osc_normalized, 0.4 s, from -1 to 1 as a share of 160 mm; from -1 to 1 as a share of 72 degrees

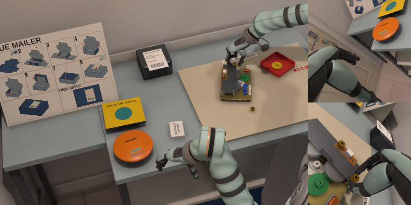R 408 -515 68, -1 -1 -100, 95 33 -1, 11, tips 14 23 104, 13 56 105, 6 38 53. L 392 103 193, 0 0 -100, -100 0 0, 81, tips 13 10 103, 18 -89 104, 3 -89 105. Base. Camera 83 775 1222, 33 -62 -71, -92 -40 -8

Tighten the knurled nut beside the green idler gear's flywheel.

[0.006, 0.003, 0.000, 0.008, 0.003, 0.587, 0.71, -0.007, 0.003, 0.000, 0.000, 0.000, 0.000, -0.004, -0.001, 0.040, 0.000, 0.000, 0.000, 0.000, 0.000, 0.000, -1.00, 0.000, 0.000, 0.000, 0.000, 0.000, 0.000, 0.000, 0.000, 0.000, 0.000, 0.000, 0.000]
